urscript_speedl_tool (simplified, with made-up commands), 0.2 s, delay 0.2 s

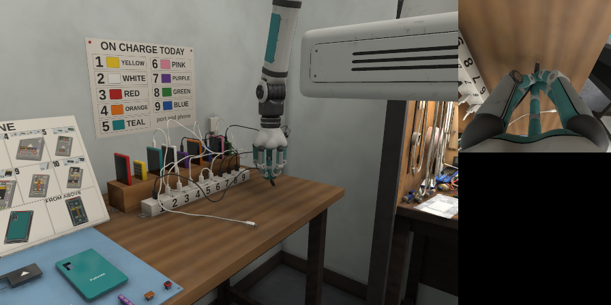R 121 285 901, 0 100 0, -8 0 -100, 1, tips 0 -5 144, 10 -2 147, 5 8 144, -6 9 145, -10 -1 146. Base. Camera 354, 0 23 97, 100 1 0

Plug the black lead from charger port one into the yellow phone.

speedl(in_tool([0.000, 0.000, 0.000, 0.00, 0.00, 0.00]), a=5)
rq_move(255)
set_thumb([0.000, 0.000, 0.000])
set_index([0.093, -0.027, 0.043])
set_middle([0.000, 0.000, 0.000])
set_ring([0.000, 0.000, 0.000])
set_little([0.006, 0.002, -0.002])
set_base([0.000, 0.000, 0.00])
